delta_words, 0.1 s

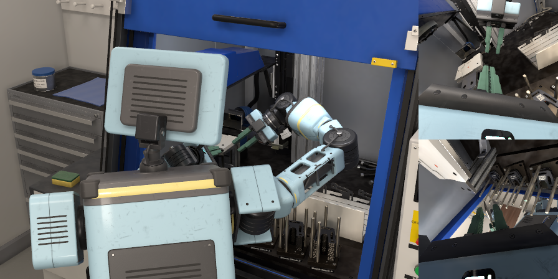R 77 830 1810, -79 61 -8, 52 60 -61, 22. L 2 814 1735, 51 26 82, 48 71 -52, 2. Base. Camera 1083, -1 41 91, 100 2 0

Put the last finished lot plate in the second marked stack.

R right 49 down 20 away 30 tipnear 4 cw 11 tipright 8 L left 16 down 8 tipaway 3 cw 3 tipleft 10 close 2 B500500500
